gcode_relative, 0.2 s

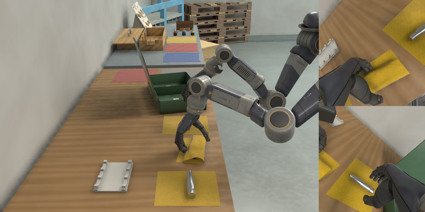R 575 -117 952, -1 0 -100, 100 0 -1, 50, tips 15 14 124, 21 79 126, 4 79 125, -12 80 122, -28 81 109. L 584 117 877, -41 3 -91, -91 7 41, 80, tips 15 1 124, 21 -94 125, 4 -94 125, -13 -94 122, -28 -96 107. Base. Camera 621 1350 1542, 7 -92 -38, -100 -6 -4

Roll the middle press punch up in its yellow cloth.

T1 G91 G1 X0.0 Y0.0 Z0.0 A0.0 B0.0 C0.0 S50.0
T2 G91 G1 X-2.9 Y0.2 Z-2.3 A0.0 B0.0 C0.0 S79.7
